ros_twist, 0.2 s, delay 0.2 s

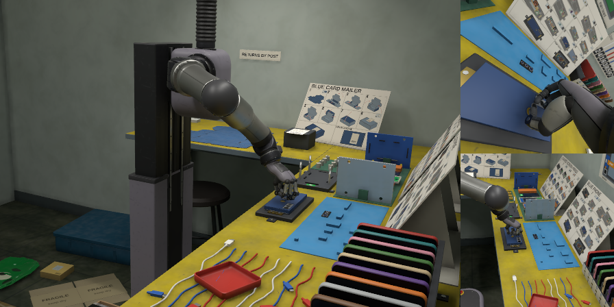R 386 -107 34, 0 0 -100, 94 -34 0, 3, tips 15 27 90, 16 49 92, 5 37 57, -8 35 50. Base. Camera 831 -1435 515, -42 88 -24, 90 44 4

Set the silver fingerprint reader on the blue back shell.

twist: {linear: {x: 0.001, y: 0.000, z: -0.003}, angular: {x: 0.00, y: 0.00, z: 0.00}}
gripper: {position: 0.000}
thumb: {thumb_x: 0.000, thumb_y: 0.000, thumb_z: 0.000}
index: {index_x: 0.000, index_y: 0.000, index_z: 0.000}
middle: {middle_x: 0.000, middle_y: 0.000, middle_z: 0.000}
ring: {ring_x: 0.000, ring_y: 0.000, ring_z: 0.000}
cmd_vel: {linear: {x: 0.000, y: 0.000}, angular: {z: 0.00}}
